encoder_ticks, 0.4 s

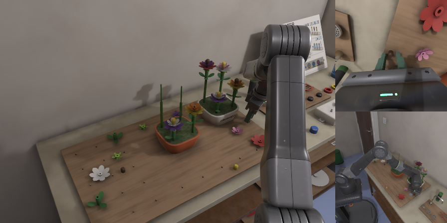R joints 17 59 61 12 54 -67, 669 -219 38, 15 13 -98, -68 73 -1, 28. Torso joints 456. Base. Camera -200 301 794, 78 -15 -60, -19 -98 0
2247,2723,2748,2187,2658,1281,28,456,0,0,2048

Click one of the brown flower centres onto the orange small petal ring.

2247,2728,2744,2189,2661,1280,17,456,0,0,2048
